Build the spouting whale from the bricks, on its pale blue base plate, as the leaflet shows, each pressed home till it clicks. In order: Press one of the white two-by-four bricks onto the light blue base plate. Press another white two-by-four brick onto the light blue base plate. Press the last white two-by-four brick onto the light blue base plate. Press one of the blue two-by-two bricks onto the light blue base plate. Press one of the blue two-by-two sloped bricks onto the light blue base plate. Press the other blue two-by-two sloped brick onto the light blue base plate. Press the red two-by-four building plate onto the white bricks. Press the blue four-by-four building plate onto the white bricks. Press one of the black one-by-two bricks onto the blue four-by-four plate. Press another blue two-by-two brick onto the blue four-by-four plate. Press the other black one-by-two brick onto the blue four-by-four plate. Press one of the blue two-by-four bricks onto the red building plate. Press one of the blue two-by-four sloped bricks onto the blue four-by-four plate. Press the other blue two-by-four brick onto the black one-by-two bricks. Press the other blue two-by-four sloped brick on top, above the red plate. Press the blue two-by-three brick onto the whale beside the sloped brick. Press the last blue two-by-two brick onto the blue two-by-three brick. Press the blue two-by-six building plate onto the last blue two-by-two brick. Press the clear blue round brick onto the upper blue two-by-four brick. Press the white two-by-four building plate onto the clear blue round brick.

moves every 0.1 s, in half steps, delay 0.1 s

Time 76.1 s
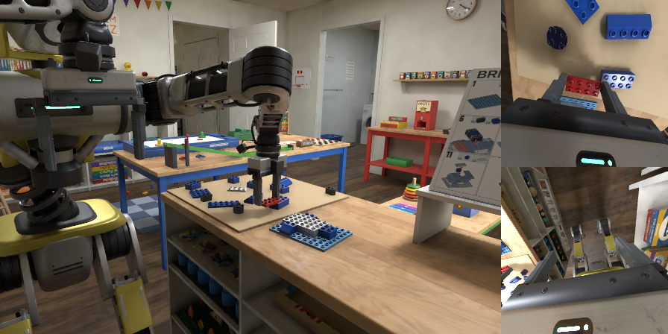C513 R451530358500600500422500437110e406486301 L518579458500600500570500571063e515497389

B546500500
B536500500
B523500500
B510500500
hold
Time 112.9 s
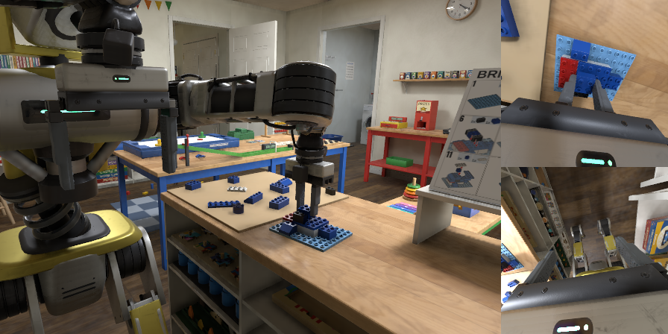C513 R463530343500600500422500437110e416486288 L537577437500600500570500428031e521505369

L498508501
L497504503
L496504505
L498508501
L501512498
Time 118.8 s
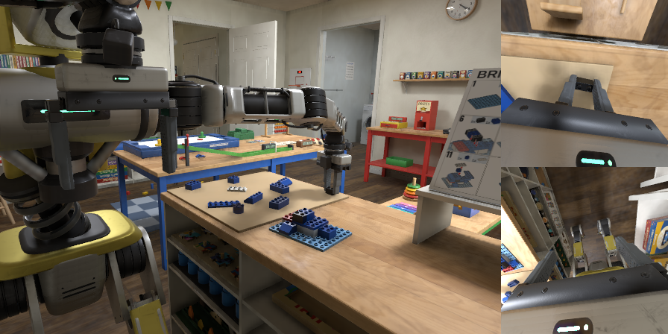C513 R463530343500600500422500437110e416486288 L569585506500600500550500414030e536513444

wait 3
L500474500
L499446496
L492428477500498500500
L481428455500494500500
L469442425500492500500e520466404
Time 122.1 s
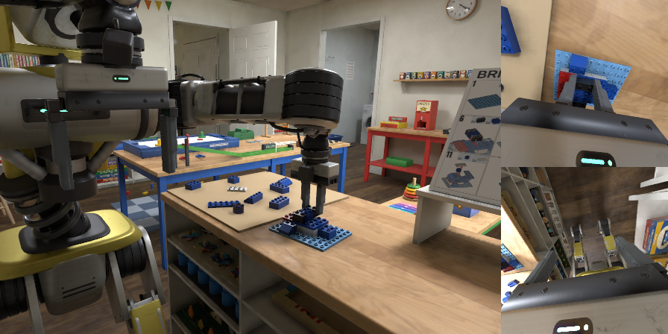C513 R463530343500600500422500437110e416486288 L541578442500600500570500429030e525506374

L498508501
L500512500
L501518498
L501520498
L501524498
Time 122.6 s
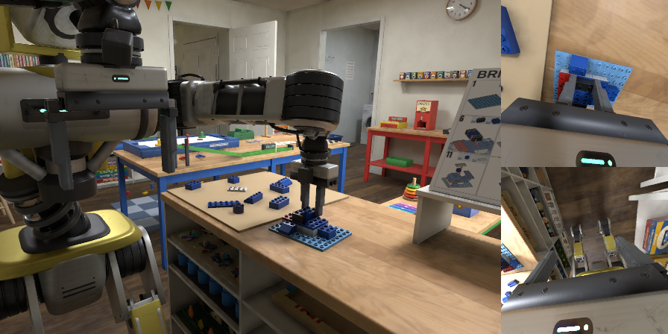C513 R463529343500600500422500437110e416486288 L541579442501600500570500429030e526507374

L501526498
hold
L501526498
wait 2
L501514498
L501504498
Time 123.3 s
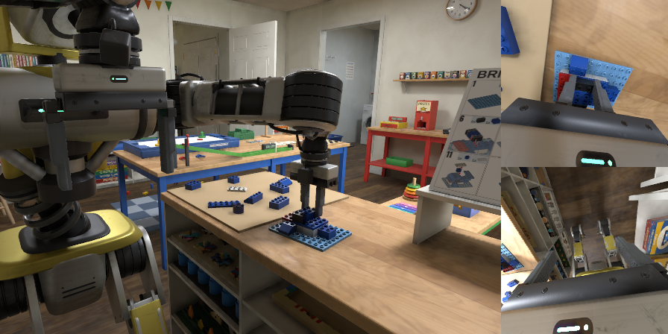C513 R462530343500600500423500437110e416486288 L541579442501600501570500429031e525507374

L501500498
L501500498499500502510
L500500500500500500509
hold
hold
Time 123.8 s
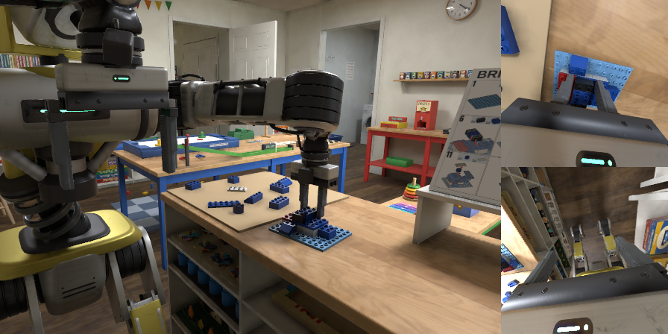C513 R463529343500600500422500437110e416486288 L541579442500600500570500429039e525507374

L500496500
L500472500
L499446504
L494436529
L488442559500502500540
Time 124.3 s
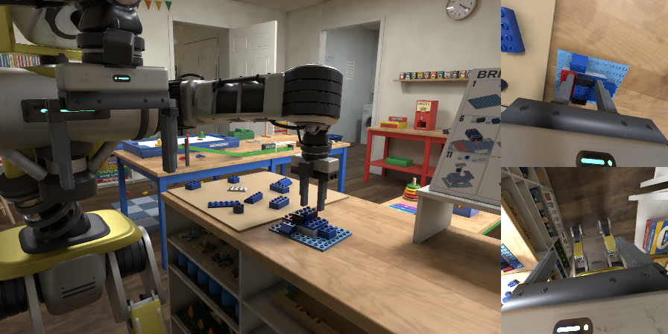C513 R463529343500600500422500437110e416486288 L541572443501600500570500429039e526502375

L481464592499504502540
L477484614499504502540
L474500624500504500540e550494622
L474506626501506498540
L474508626500506500513
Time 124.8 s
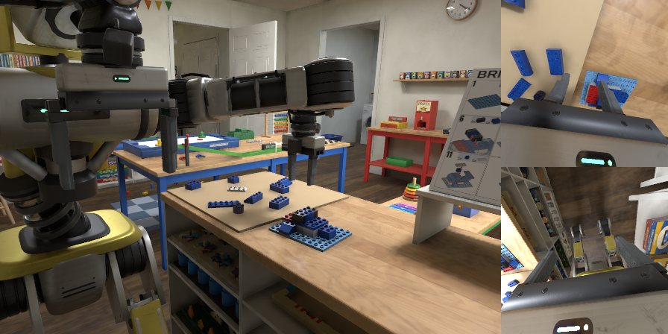C513 R463529343500600500423500437110e416486288 L535565470500600500568500426080e538500403

L474510624500506500500
L476514624
L477520622502504499500
L478534610502504499500
L481546590502504499500
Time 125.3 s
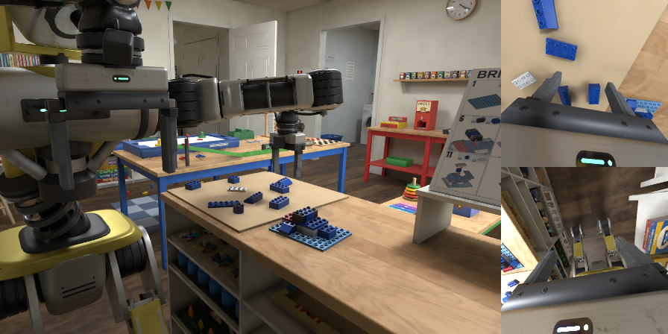C513 R463530343500600500423500437110e416486288 L529569503500600499564500423082e538504436

L491548556
L500544523
L503526505
hold
hold
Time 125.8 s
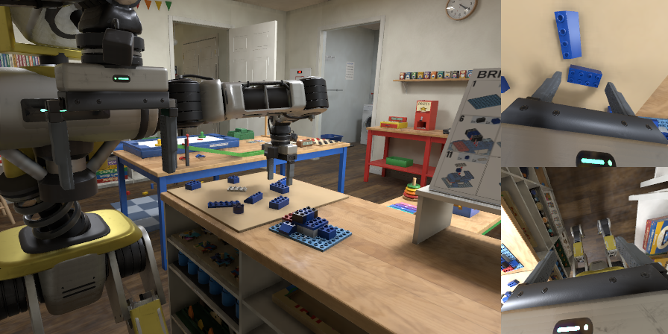C513 R463530343500600500422500437110e416486288 L527579514500600500563500422082e536507444

L502500499
hold
hold
L500514500
L500528500
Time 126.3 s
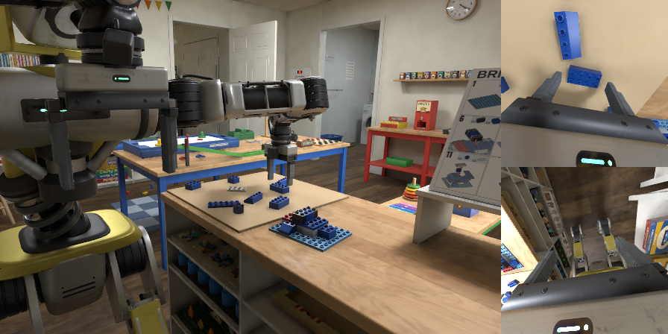C513 R463530343500600500422500437110e416486288 L527580514500600500563500422082e536507444

L500530500
L500522500
L500512500
hold
hold
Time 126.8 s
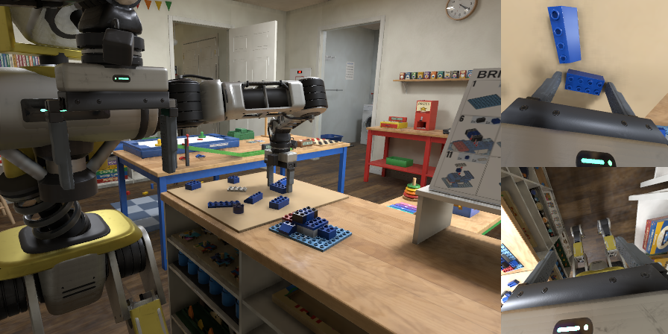C513 R463530343500600500423500437110e416486288 L527585514500600500563500422082e536507445

L500500500500502500460
L500500500500502500460
L500500500500500500460
L500500500500500500490
L500500500500500500490
L500500500500500500490
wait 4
L500472500
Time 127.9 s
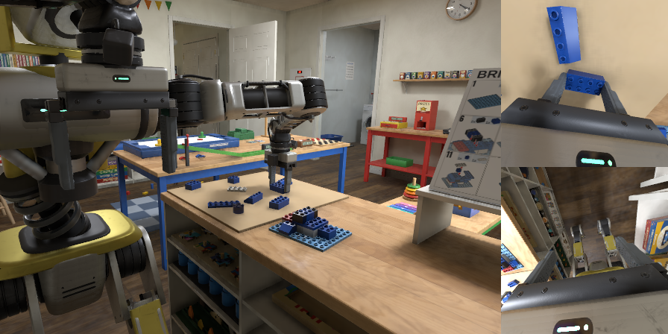C513 R463530343500600500422500437110e416486288 L527585514500600500562500422063e536507445

L499442496500502500500
L501426473500518500500
L503426443500536500500
L506442410499552502500
L506462388498564501500
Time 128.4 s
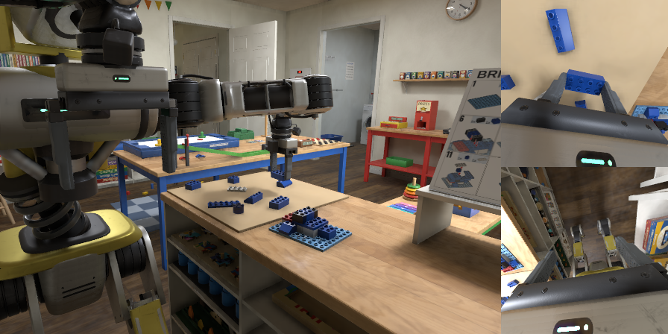C513 R463530343500600500423500437110e416486288 L527569505501600501547501412063e539504431

L506480379498570501500
L506488381499572502500
L507492384499574502500e486478386
L507492384498574501500
L506494379498572501500
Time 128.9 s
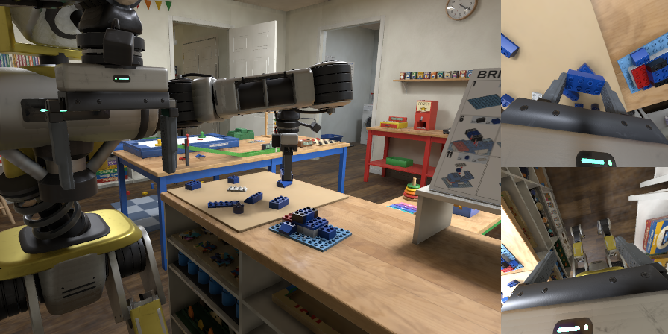C513 R463530343500600500422500437110e416486288 L529564474500600501484501401063e537498400

L504498379499570502500
L505514383500564500500
L505530398498554499500
L503540435498538501500
L502540469499522502500
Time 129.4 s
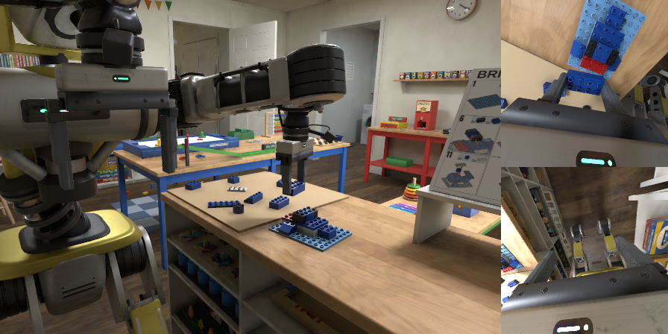C513 R463530343500600500422500437110e416486288 L530568445501600500433501425063e524498374

L500526492
hold
hold
hold
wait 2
L502506501
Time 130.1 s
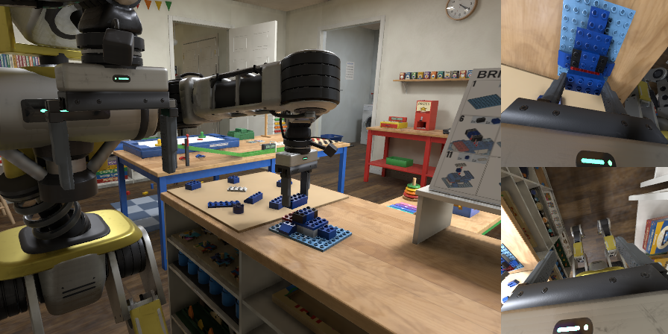C513 R463530343500600500423500437110e416486288 L530572443500600500429500430063e524500373

L501512502
L501520502500502500500
L500524500
L502522499
L503514497
